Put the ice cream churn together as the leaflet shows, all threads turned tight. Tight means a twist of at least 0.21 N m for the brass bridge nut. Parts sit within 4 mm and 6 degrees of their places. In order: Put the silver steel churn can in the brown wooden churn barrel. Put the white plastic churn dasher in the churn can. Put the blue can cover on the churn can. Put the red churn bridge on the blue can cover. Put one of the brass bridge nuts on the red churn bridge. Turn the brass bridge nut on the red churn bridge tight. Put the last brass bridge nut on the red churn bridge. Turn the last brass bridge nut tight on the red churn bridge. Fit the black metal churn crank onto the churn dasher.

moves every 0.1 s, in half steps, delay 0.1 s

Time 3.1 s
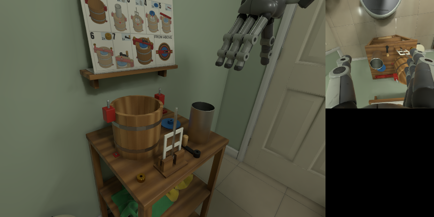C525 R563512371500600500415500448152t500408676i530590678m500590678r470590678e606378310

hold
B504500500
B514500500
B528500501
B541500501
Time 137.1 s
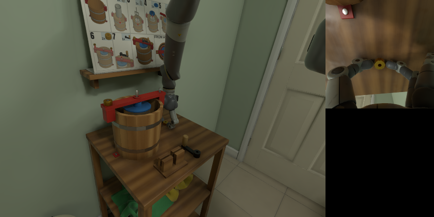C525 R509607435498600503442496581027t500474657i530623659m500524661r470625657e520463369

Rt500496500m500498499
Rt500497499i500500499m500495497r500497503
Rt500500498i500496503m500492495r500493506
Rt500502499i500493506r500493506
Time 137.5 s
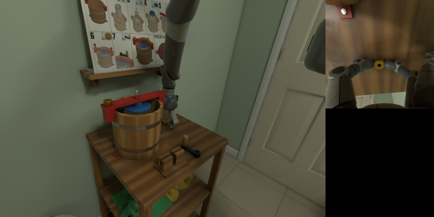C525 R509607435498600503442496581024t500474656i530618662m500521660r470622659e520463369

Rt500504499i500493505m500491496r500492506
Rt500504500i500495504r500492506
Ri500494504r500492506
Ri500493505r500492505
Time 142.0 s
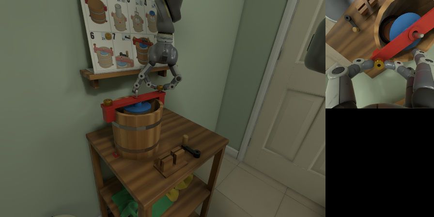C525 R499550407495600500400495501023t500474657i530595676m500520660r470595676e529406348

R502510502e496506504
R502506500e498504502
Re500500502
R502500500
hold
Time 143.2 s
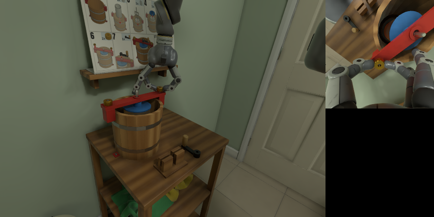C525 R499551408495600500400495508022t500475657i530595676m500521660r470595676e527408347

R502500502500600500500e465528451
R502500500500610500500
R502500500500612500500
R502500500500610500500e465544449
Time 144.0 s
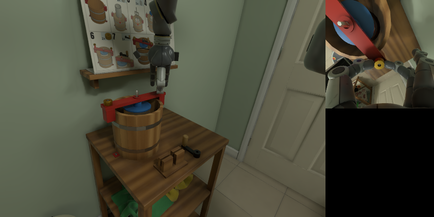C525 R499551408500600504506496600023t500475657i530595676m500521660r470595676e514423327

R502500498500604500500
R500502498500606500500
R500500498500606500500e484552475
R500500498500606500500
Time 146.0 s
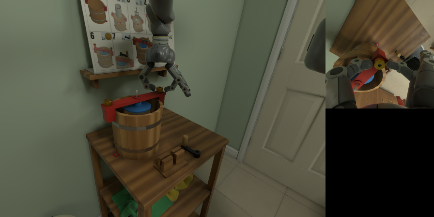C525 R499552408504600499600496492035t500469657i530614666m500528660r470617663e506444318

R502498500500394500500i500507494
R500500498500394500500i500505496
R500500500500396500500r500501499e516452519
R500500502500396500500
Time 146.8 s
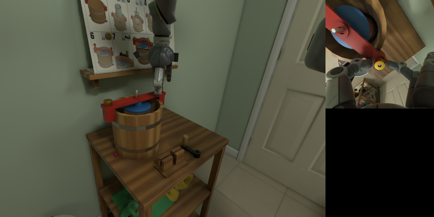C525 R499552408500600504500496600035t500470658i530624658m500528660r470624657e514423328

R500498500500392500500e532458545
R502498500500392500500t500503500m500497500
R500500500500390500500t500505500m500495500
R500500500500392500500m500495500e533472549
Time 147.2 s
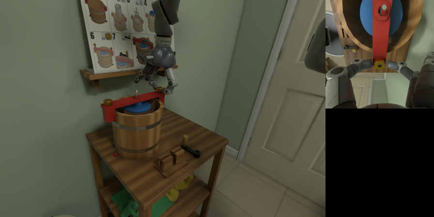C525 R499552408497600503419496559032t500471658i530624658m500527660r470624657e523411341

R500500500500412500500t500504500m500495500
R500500500498436500500m500495500
R500498500498466500500t500498500m500499500
R500500500500490500500t500500499i500500499m500497498r500499501
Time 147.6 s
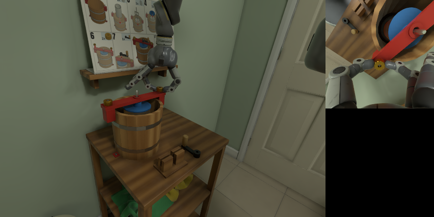C525 R499552408496600500400496502025t500474658i530624658m500522661r470624657e528408348

Rt500502498i500497503m500494497r500494505
Rt500504498i500493506m500492496r500493506
R502500500500504500500i500492506r500492506
R502498500500522500500t500506498i500491507m500492496r500492506
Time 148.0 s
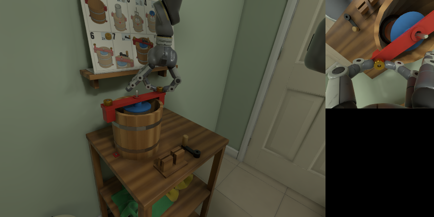C525 R499552408496600500400496500023t500474657i530619662m500521660r470620661e527408348

R502498500500546500500i500493505r500492506
R502500500500576500500i500494504r500492505e474518462
R502498500500600500500m500491496r500492505
R502498500500610500500i500496502r500492505
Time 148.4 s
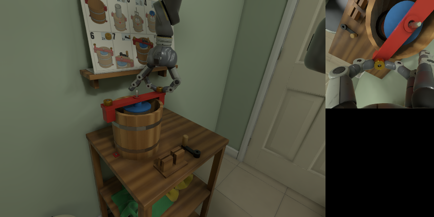C525 R499552408496600502406496534022t500475657i530609669m500521660r470610668e524410343

R500498500500610500500i500496502r500492505e463538447
R500498500500608500500i500495503r500492504
R502500500500608500500i500494503
R502500500502606500500r500496502e471546455
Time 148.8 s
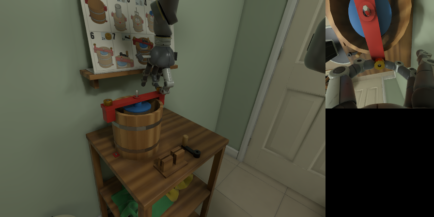C525 R499552408499600504473496596022t500475657i530603673m500521660r470599675e515421330

R500498500502606500500r500497501
R500498498500606502500i500497501r500497501e476550462
R500500498500604502500i500496501m500491496
R500498500500606500500
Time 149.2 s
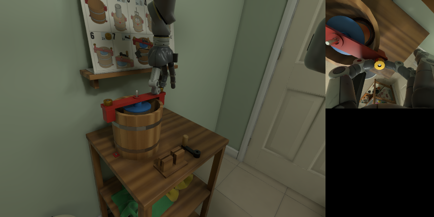C525 R499552408502600503544496590022t500475657i530598675m500521660r470595676e511429324

R500498498500606500500
R500498500500606500500e486550479
R500498500500606500500
R500498500500606500500
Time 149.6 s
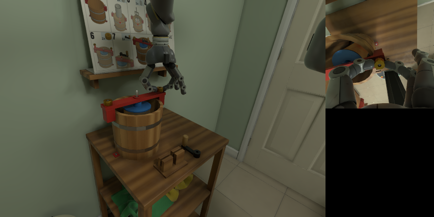C525 R499552408504600501596496529022t500475658i530595676m500521660r470594676e507440319

R500498500500606500500
R500498500500604500500e493548491
R500498500500604500500
R500498500500600500500t500503499m500494498
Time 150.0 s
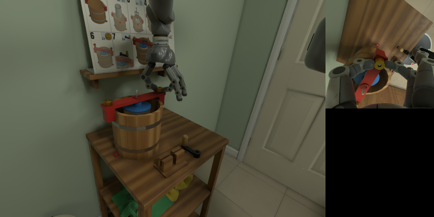C525 R499552408503600498587496450022t500475658i530595676m500521660r470594676e505450316

R500498500500582500500t500501500m500498500
R500498500500548500500t500499500m500501500
R500500500500498500500t500498499m500502499
R500500500500452500500t500496500m500503499e500488504
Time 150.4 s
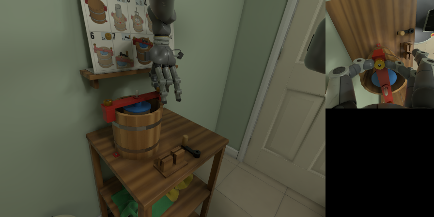C525 R499552407502600496544496410024t500474658i530595676m500522661r470594676e505456315

R502500500500418500500t500495500i500504498m500505500r500504498
R502500500500400500500i500516491m500505500r500515492
R502500500500394500500t500498500i500520489m500503500r500517491
R500498500500394500500i500516490r500520487e507460505
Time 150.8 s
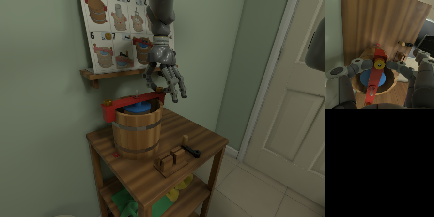C525 R499552407503600497584496446033t500470658i530601673m500527660r470600674e505450316

R500498500502394500500i500512492r500516489
R500500500502394500500i500510493r500511492
R500500500500394500500i500507494r500506495
R502500502500396500500e512456517
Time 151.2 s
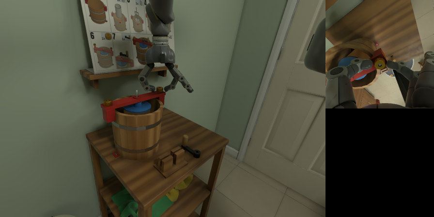C525 R499552408504600501597496525035t500469658i530621660m500528660r470622659e507440318

R500498502500396500500i500503497
R500498498500394498500i500503497r500504497
R500498500500394500500
R500500500500396500500r500502498e523452530
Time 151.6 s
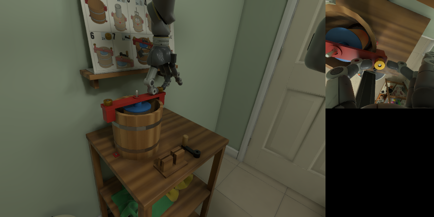C525 R499552408502600503547496588035t500469658i530621660m500528660r470622659e510430323

R500498500500396500500i500503497r500501499
R500498500500394500500e526458538
R502498500500394500500i500503497
R502502500500392500500i500503497
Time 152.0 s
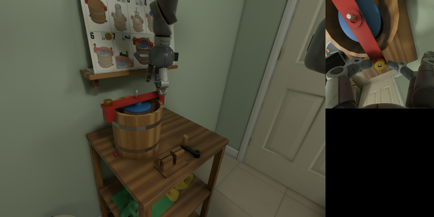C525 R499552408499600504468496595035t500469658i530619662m500528660r470625657e516419331

R500500500500390500500t500505500i500506495m500495500e533464551
R500498500500388500500
R500498500500402500500m500495500
R500498502500426500500t500503500m500495500
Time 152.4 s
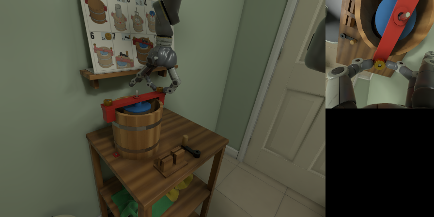C525 R499552407496600502408496538029t500472658i530622660m500525660r470625657e524411343

R500500500500454500500t500498500m500499499e512496517
R500500498500482500500t500500499i500499500m500497498r500498502
Rt500502498i500496504m500494497r500493506
Rt500504498i500492507m500492496r500493506
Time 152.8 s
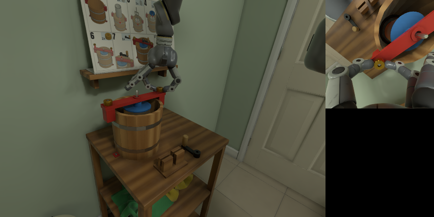C525 R499552408496600501400496500026t500473658i530623658m500522660r470625657e527408347

Ri500492506m500493497r500492506
Rt500505499i500492506m500492497r500492506
R502500500500504500500i500493505r500492506
R502500502500524500500i500492505m500492497r500492505
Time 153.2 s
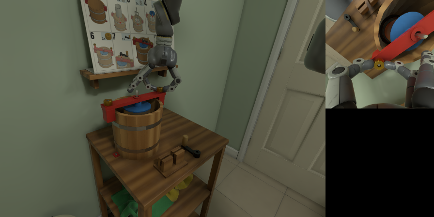C525 R499552407496600500400496500023t500474657i530613666m500520659r470615665e527409347

R502500502498548500500m500491497r500492505
R502500500500578500500i500495503r500492505
R502500500500602500500i500494503r500492505e465526451
R502500500500612500500
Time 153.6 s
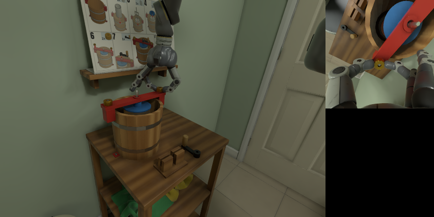C525 R499552408496600501407496536022t500475657i530605671m500521660r470605671e524411343

R502500500500612500500i500495502r500496502
R502500500500610500500i500495502e467542449
R502500500500608500500i500495502
R502500500500606500500i500496502m500491496r500498500
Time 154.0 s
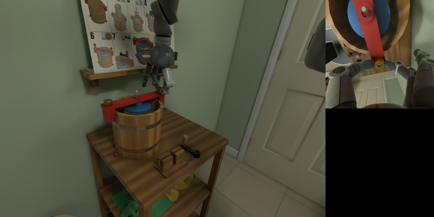C525 R499552408499600504465496594022t500475658i530598675m500521660r470599675e516419332

R502500500500606500500e474550458
R502500498502606500500r500497501
R502500498502606500500
R500500498500606502500e482552476
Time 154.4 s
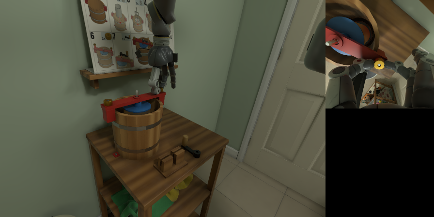C525 R499552408503600504553495584022t500475658i530595676m500520660r470596676e509432322

R500500498500608502500
R500500498500606500500
R500500498500606500500
R500500498500606500500e490548485
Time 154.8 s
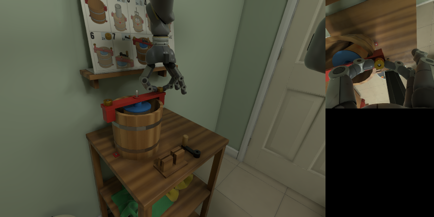C525 R500552408504600501596496528022t500475658i530595676m500520660r470595676e507440319

R500500498500606500500
R498500498500606500500
R498500500500606500500e495544490
R498500500500598500500t500503499m500494498
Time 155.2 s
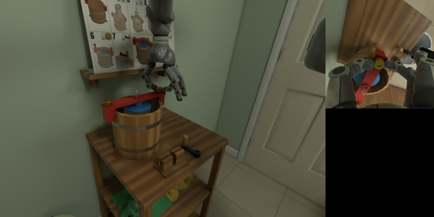C525 R500552408504600498586496448022t500475658i530595676m500520660r470595676e505450316

R498500500500578500500t500501500m500499500
R500500500500542500500t500499500m500501500
R500500500500492500500t500497500m500502500
R500500500500448500500t500496500m500503499e500486504
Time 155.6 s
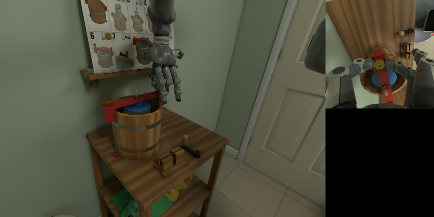C525 R499552407502600496544496410024t500474658i530595676m500522661r470595676e505457315

R500500500500418500500t500494500i500506497m500506500r500505497
R502500502500400500500t500497500i500517491m500505500r500516491
R502500502500394500500i500522487r500520488
R500498500500394500500r500519488e507460505
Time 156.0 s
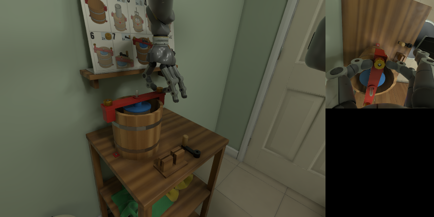C525 R499552408504600498590496457034t500469658i530606671m500527660r470605671e505448317

R500498500502394500500i500513490r500514490
R500498500502394500500i500509493r500509493
R500498500500394500500r500505496
R500500500500394500500e512456517
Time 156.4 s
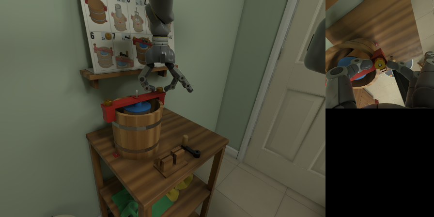C525 R499552408504600501596496527035t500469658i530622660m500528660r470621660e507441318

R500500500500394500500i500501499r500502499
R500498500500394500500i500502498
R502498502500396500500e519454528
R502500500500396500500i500503497
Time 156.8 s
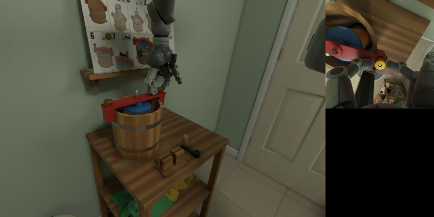C525 R499552408502600504545496589035t500469658i530623659m500528660r470625657e510429323

R500500498500394500500
R500498500500394500500r500502498
R502498502500394500500e528460543
R500500500500392500500t500501500i500502498m500499500
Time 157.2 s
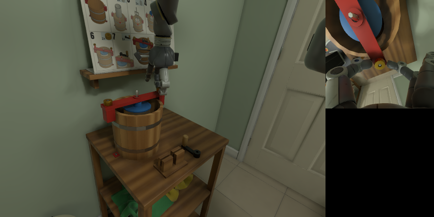C525 R499552408498600504465496594035t500469658i530622659m500528660r470623659e516419332

R500500498500390500500t500505500m500495500r500502498
R500498500500390500500
R500498502500406500500t500504500m500495500e528478539
R500500500500428500500t500503500m500495500
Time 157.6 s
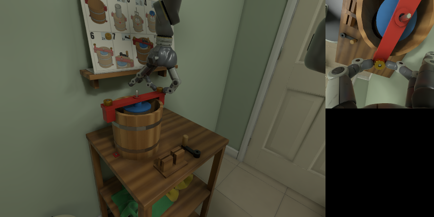C525 R499552408496600501407496536029t500472658i530621660m500524660r470622659e524411343

R500500498500456498500t500503500m500499500
R500498500500484500500t500499499m500499499
R500500500t500500499i500502498m500496498r500501499
Rt500502498i500498501m500492496r500498502
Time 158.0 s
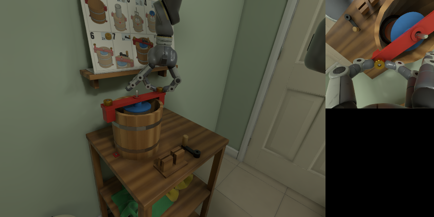C525 R499552408496600500400496500025t500474658i530621660m500522660r470622659e527409347

Rt500504498i500494505m500491496r500493505
R502500500500516500500t500504498i500493505r500491507
R502500500500538500500t500506498i500494504m500492497r500492506
R502500500500566500500i500496503r500497502
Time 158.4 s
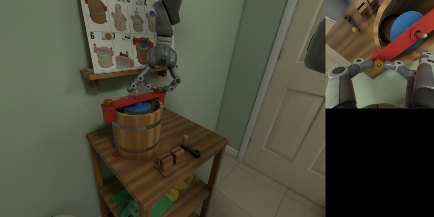C525 R499552408496600500400496505023t500474657i530614666m500520659r470613667e526409347

R502500500500594500500r500499501e468526455
R502500500500608500500i500502499
R502500500500612500500t500504498m500491496r500501499
R502500500500610500500i500499500e465542449
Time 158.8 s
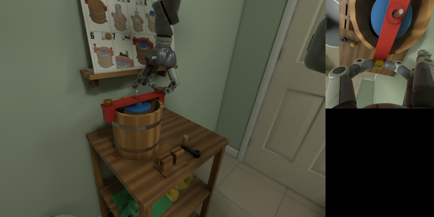C525 R499552408497600503424496565022t500475657i530609670m500521660r470608670e520414338

R502500500500608500500r500499500
R502500500500606500500i500498501r500496502
R502500500500606500500i500495503r500495503e474548458
R502500498500606500500i500494503r500494503
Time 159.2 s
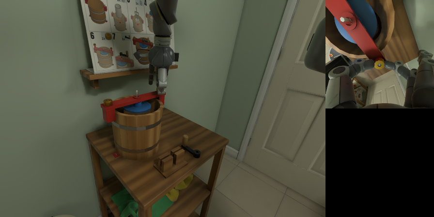C525 R499552408500600504498496600022t500475657i530607670m500521660r470606671e513423328

R500500498500604500500
R500500498500604500500i500496502r500496502e481552472
R500498498500606500500i500495502r500496502
R500498498502606500500
